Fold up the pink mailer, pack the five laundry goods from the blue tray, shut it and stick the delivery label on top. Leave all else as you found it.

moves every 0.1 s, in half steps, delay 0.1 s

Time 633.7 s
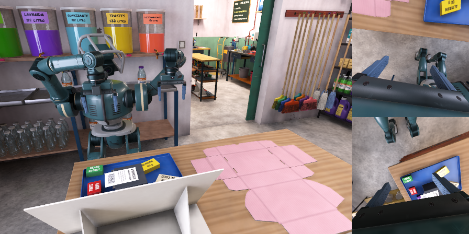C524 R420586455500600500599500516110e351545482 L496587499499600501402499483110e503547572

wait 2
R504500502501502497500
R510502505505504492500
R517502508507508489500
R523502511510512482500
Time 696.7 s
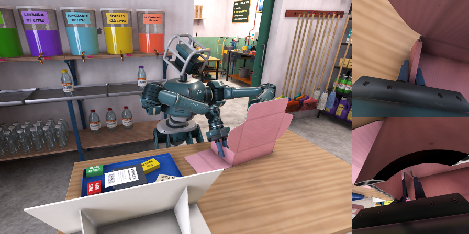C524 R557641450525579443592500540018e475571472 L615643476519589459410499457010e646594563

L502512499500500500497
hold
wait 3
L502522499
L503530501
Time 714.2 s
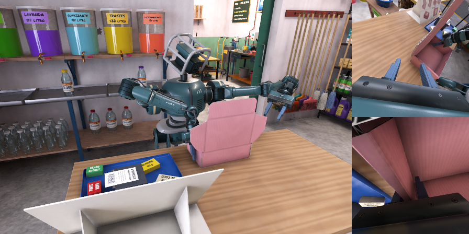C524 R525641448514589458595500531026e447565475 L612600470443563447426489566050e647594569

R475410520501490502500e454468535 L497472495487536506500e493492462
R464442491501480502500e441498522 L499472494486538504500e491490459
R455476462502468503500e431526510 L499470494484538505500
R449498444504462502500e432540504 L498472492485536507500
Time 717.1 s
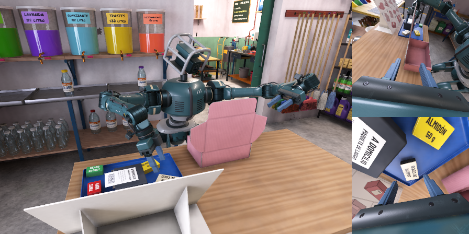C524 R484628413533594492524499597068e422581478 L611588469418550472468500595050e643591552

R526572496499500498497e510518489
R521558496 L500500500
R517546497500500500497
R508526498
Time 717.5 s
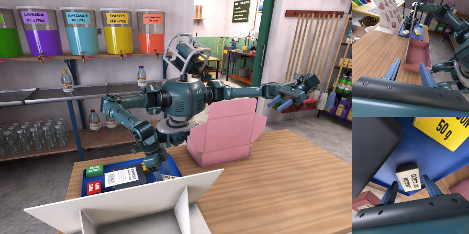C524 R489642412534594492523500597062e424585475 L611588468418550472468500595050e643591552

R503508498500502500497
hold
R500500500500500500497
hold
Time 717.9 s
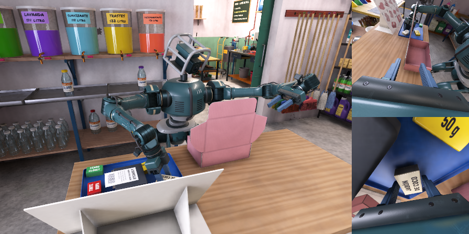C524 R490645412533594492524499597056e425587474 L611588468418550472468500595050e643591552

R500500500500500500497
hold
R500498500500500500497
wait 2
R500500500
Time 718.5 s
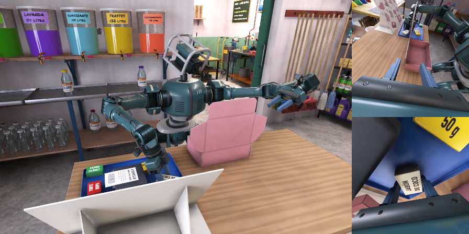C524 R490645412533594492524499597052e425587474 L611588468418550472468500595050e643591552

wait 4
R498498501
hold
hold
R500500500
hold
R498492501
R484456505
R470416509
R463396513e480462521
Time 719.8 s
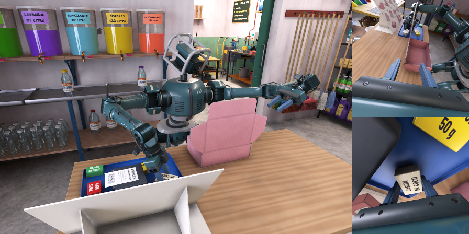C524 R489641412533594492524499597052e424586475 L611588468418550472468500595050e643591552

R472398519500502500500e483462522
R498426546500510500500e476468526
R529458574500518500500
R548484590501522502500
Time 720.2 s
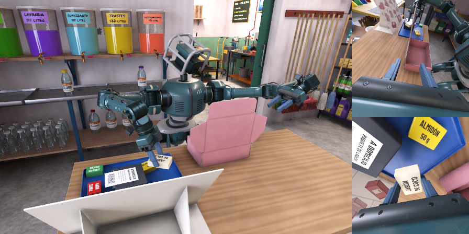C524 R484621417533594491527500596052e419579480 L611588468418550472468500595050e643591552

R555494593501524502500
R559500593502524499500
R564502590502526499500e507472507
R574502579502528499500e529460498
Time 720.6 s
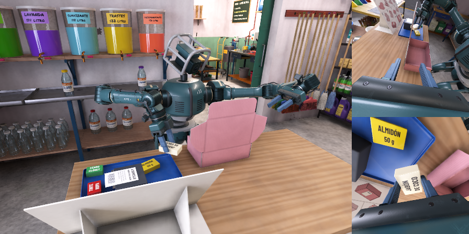C524 R495619436531594485543500590052e415575484 L611588468418550472468500595050e643591551

R584500568502528499500
R592500554502530499500
R599500543502532499500
R605500534500532500500e607450479
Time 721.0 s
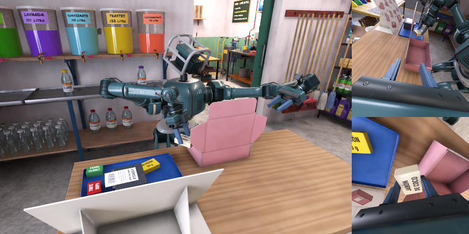C524 R512619451528594479561500580052e425567482 L611588468418550472468500595050e643591551

R607500529502532499500e617452487
R606500527502532499500e619460495
R606500527502532499500e620470501
R607500529500530500500e623478509
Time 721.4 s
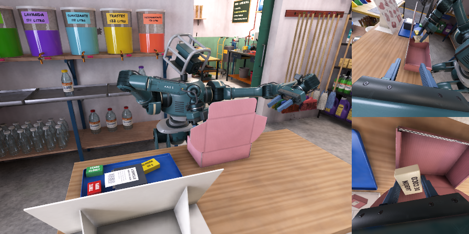C524 R534620457522594474577500563052e449557479 L611588468418550472468500595050e643591552

R605500530500530500500e623486516
R605500530500532500500e622494524
R601506527500530500500e617504527
R584534519499524498500e600518521
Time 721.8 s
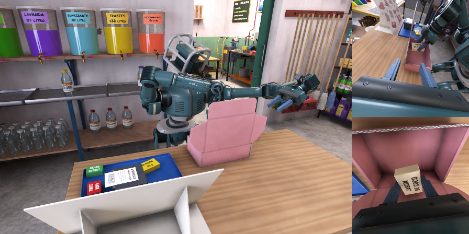C524 R557619463515594470590500544052e475554482 L611588468418550472468500595050e643591552

R562566506499518498500e578532509
R535590492e551540495
R514596489e529542487
R502578492e515534486
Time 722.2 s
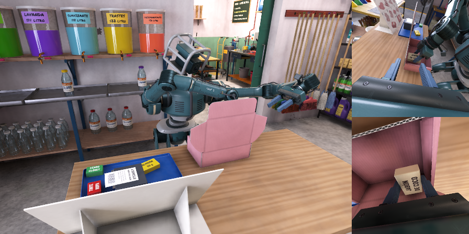C524 R571631465510594468595500531052e493560485 L611588468418550472468500595050e643591552

R500554496e508522490
R499526498e504510495
Re502502499
hold
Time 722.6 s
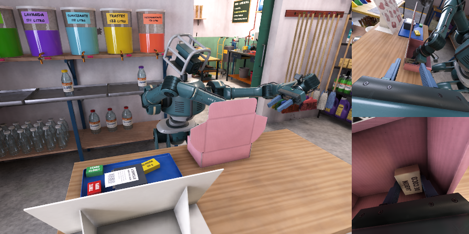C524 R571644464511594468595500532052e495565483 L611588468418550472468500595050e643591552

hold
R500500500502500499511
hold
hold
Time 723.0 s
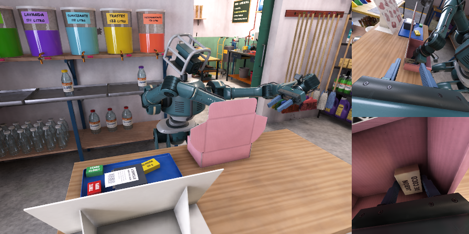C524 R571644464511594468595499532063e495565483 L611588468418550472468500595050e643591552

hold
R498478501
R497436507
R493402511500502500500e478456518
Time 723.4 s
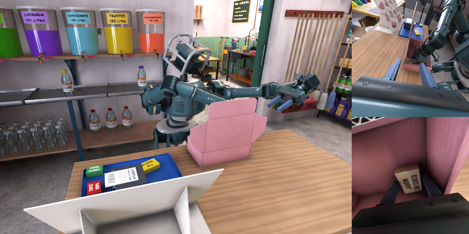C524 R571641464511594468595499532063e494564483 L611588468418550472468500595050e643591552

R488394512e477452524
R469414503498510501506
R436450488500524500500
R411480477501534502500
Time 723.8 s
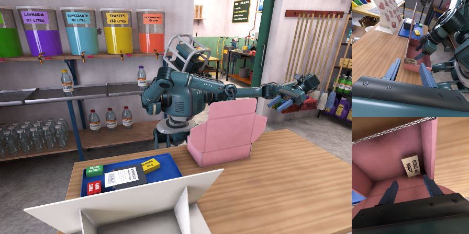C524 R566621465510594467596499526069e489555486 L611588468418550472468500595050e643592551

R401496472501536502500e434474496
R401502472500536500500e433476499
R402504473500538500500e433482499
R402506473501538502500e434488500
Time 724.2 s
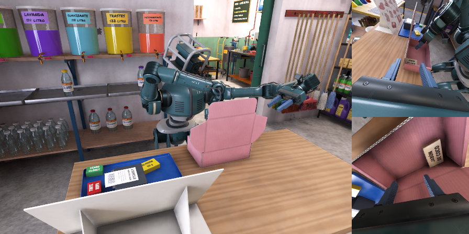C524 R545620460501594466600499500069e475550486 L611588468418550472468500595050e643591552

R401504472501538502500e437490504
R401504472501538502500e435492505
R402502473500538500500e436494506
R402504473500538500500e436498506
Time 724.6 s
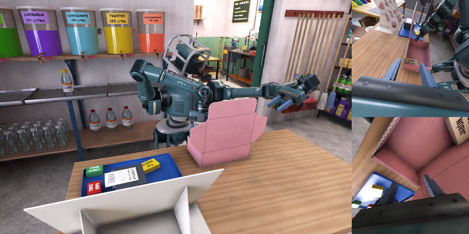C524 R524621454491594468596500473069e461548486 L611588468418550472468500595050e643591552

R400504475501536502500e435504505
R400504475501536502500e430520496
R402502473501538502500e424534488
R402504473500538500500e423542489
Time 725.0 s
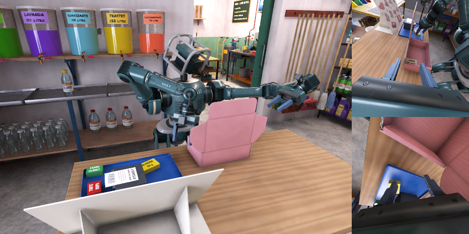C524 R503622449483594472585500448069e446549487 L611588468418550472468500595050e643591552

R402504473498538501500e425546492
R403504475499536503500e429544499
R403502475501536502500e433546501
R425502480500530500500e449534505
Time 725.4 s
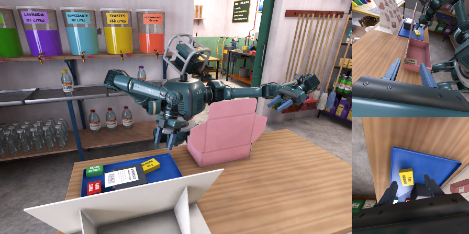C524 R483623443475594477568500427069e430558485 L611588468418550472468500595050e643592552

R461502491e476516503
hold
hold
hold
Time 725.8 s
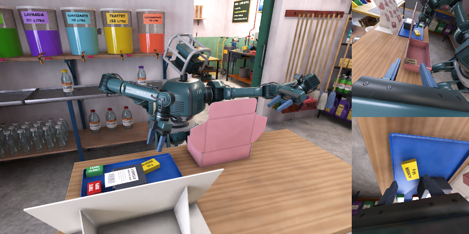C524 R475623442473594480561500420069e423563486 L611588468418550472468500595050e643591552

hold
R489534490
R480568482500498500500e486540485
R475582478e481554481
R479574480500498500497e485548483
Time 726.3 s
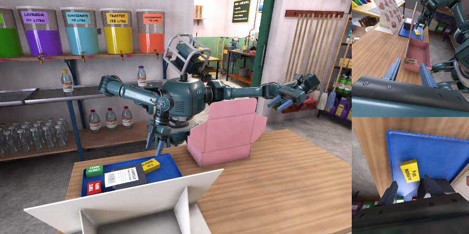C524 R473630440473594480561500421069e422567484 L611588468418550472468500595050e643591552

R484560486e488540488
R488546491500500500497e489538490
R492526495
R496508498500500500497
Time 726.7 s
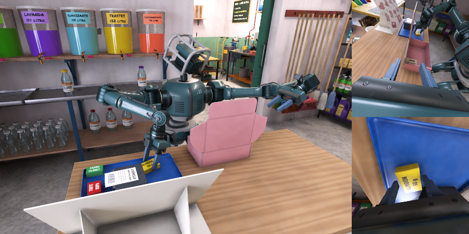C524 R470643437473594480562500421063e419576481 L611588468418550472468500595050e643592552

hold
R500498500500500500497
hold
R500500500500500500497
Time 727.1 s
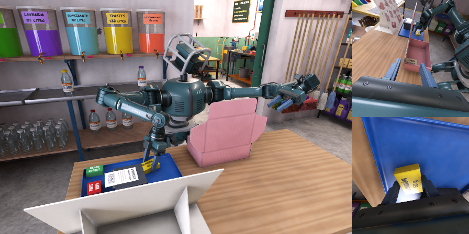C524 R469644437473594480562500421057e418577481 L611588468418550472468500595050e643591552

hold
R500500500500500500497
hold
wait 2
R512458509500500500497
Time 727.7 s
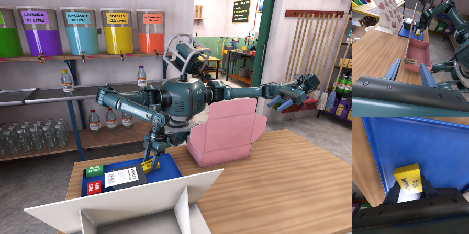C524 R469644437473594480562500421053e418577481 L611588468418550472468500595050e643591552

R525416518
R535394526500498500500
R537400526500494500500e522454510
R550426524500482500500e528460504
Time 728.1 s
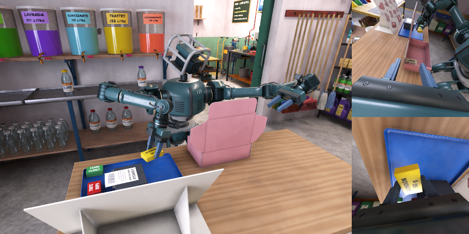C524 R474628440474594479562500422052e420572482 L611588468418550472468500595050e643591552

R565454521500470500500e535470495
R570482518500464500500e538480489
R568496515500462500500
R568502515500462500500
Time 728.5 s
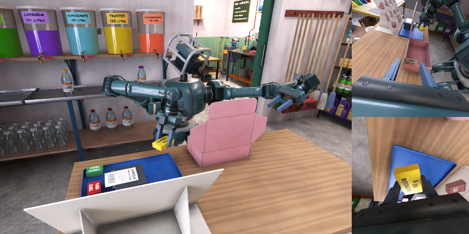C524 R487619444479594474577500437052e427565482 L611588468418550472468500595050e643591552

R568500515500462500500
R568500515500462500500
R568500515499462498500
R568502515499462498500e537494491
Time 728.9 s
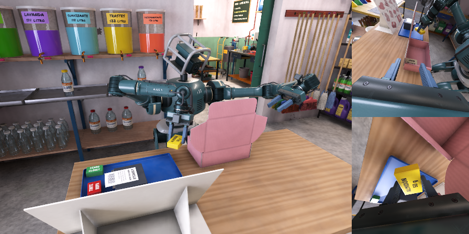C524 R502619447486594469592500461052e435564479 L611588468418550472468500595050e643591552

R568500515500460500500e538492493
R568500515500460500500
R567500518500462500500
R567500518500462500500
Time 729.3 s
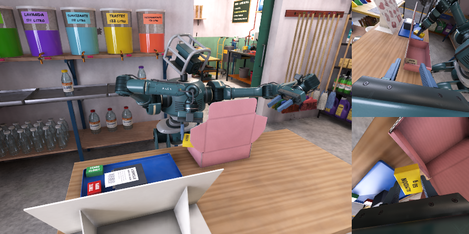C524 R516620451496594467599500488052e443563477 L611588468418550472468500595050e643591552

R569500517499462498500
R568502515499462498500
R565508514499464498500e540504492
R557536509500468500500e538514489
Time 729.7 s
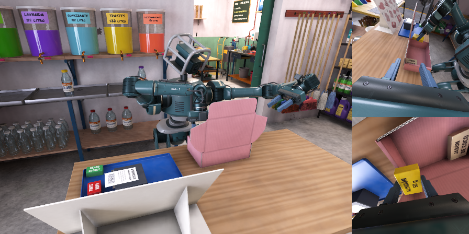C524 R530620454506594466599500516052e451564474 L611588468418550472468500595050e643591552

R548566501500476500500e534528484
R529590494500486500500e525540480
R513594490e515542479
R502578492e507534484
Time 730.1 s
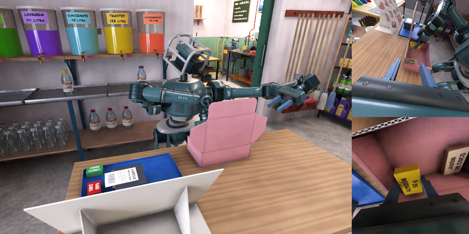C524 R539634454510594468595500531052e459569471 L611588468418550472468500595050e643592552

R501554497
R500526500
hold
hold
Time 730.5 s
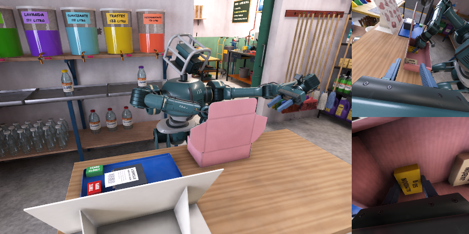C524 R539644453511594468595500531052e461574469 L611588468418550472468500595050e643591552

hold
hold
R500500500500500500511
hold
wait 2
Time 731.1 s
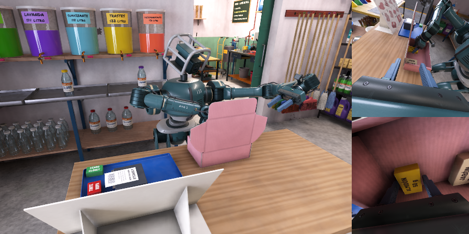C524 R539644453511594468595500531063e461574469 L611588468418550472468500595050e643591552

R499476503
R497432507
R493398511
R487392513e477452524
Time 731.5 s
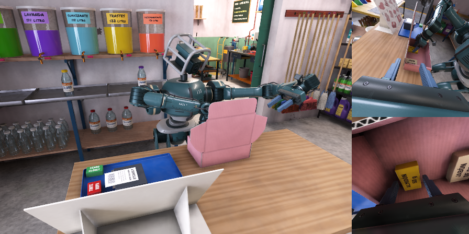C524 R539638454511594468595500531063e459572470 L611588468418550472468500595050e643591552

R463414504503500501521e459464521
R428450490506500501500e429486515
R400482479508500502500e407508513
R391496475509500504500e403518515
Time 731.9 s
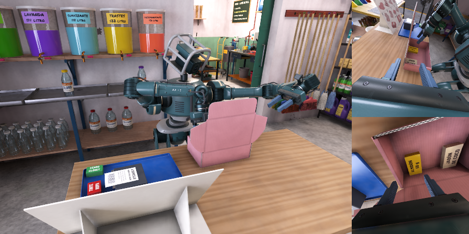C524 R531620454510595469595499531075e450565474 L611588468418550472468500595050e643591552

R391500475509500504500e405524518
R391502475508500502500e409526523
R391504475508502502500
R391502475508502505500
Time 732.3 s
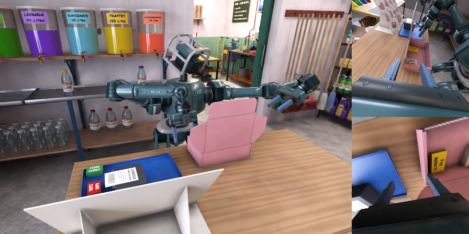C524 R508620449509597475595499531084e429570478 L611588468418550472468500595050e643591552

R392502477508500505500
R392500477509500504500
R391500475508502502500e440528539
R391502475507502503500e447526540
